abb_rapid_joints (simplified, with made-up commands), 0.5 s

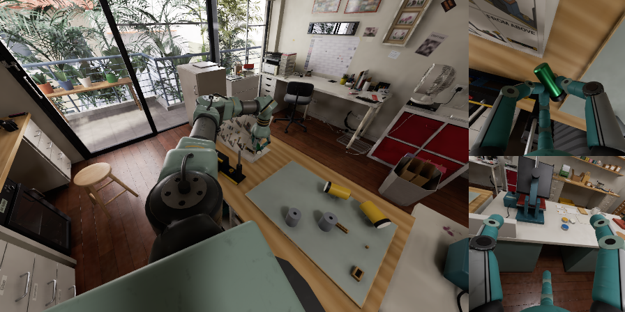R joints 138 53 105 124 47 129 58, 272 -543 280, 95 10 -29, 2 -97 -25, 142, tips 0 -82 147, 71 41 147, -71 41 147. L joints 85 73 -97 67 -121 97 -58, 435 636 151, -5 8 -100, 92 -39 -7, 16, tips 0 24 146, 7 -9 143, -7 -10 143. Torso joints 488. Base. Head 66 41. Camera 59 78 672, 30 69 -66, 92 -40 0
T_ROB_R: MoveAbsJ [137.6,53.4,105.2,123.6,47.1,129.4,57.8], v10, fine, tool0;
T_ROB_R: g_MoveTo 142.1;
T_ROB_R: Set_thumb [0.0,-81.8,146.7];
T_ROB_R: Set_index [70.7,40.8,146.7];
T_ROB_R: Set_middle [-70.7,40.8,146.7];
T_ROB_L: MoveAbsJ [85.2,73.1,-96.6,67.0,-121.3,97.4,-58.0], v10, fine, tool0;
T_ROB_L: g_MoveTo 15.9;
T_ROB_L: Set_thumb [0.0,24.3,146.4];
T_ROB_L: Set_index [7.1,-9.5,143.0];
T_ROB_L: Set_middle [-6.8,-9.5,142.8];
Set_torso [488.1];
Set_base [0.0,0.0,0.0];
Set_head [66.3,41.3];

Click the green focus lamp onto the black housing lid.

T_ROB_R: MoveAbsJ [137.5,53.4,105.2,123.6,47.2,129.4,57.9], v10, fine, tool0;
T_ROB_L: MoveAbsJ [86.2,88.0,-98.4,76.8,-125.2,95.9,-86.5], v300, fine, tool0;
T_ROB_L: g_MoveTo 1.1;
T_ROB_L: Set_thumb [0.0,0.8,134.9];
T_ROB_L: Set_index [8.9,7.3,138.7];
T_ROB_L: Set_middle [-7.8,8.5,137.7];
Set_base [0.0,-0.1,0.0];
